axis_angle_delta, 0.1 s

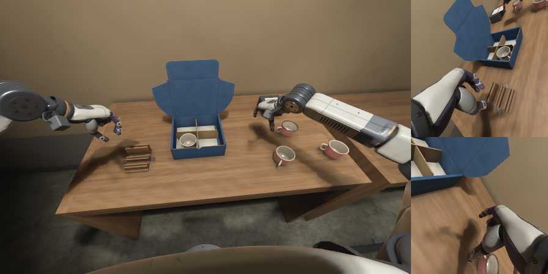R 597 -323 902, 6 -16 -98, 94 34 0, 65, tips 11 -8 124, 21 99 125, 6 45 63, -11 43 56, -22 42 51. L 500 279 992, 0 0 -100, -76 64 0, 26, tips 15 -26 125, 24 -67 125, 6 -67 126, -10 -40 66, -22 -39 60. Base. Camera 127 -8 1377, 65 -7 -76, -10 -99 0

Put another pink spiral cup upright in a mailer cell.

right position: 0.5 -6.4 -0.3; rotation: 0.38 0.17 -0.91 4.6; gripper: 6.5; thumb: 0.1 0.0 0.0; index: 0.0 0.0 0.0; middle: 0.0 0.0 0.0; ring: 0.0 0.0 0.0; little: 0.0 0.0 0.0
left position: 0.0 0.0 0.0; thumb: 0.0 0.0 0.0; index: 0.0 0.0 -0.1; middle: 0.0 0.0 0.0; ring: 0.0 0.0 0.0; little: 0.0 0.0 0.0
base: 0.0 0.0 0.0
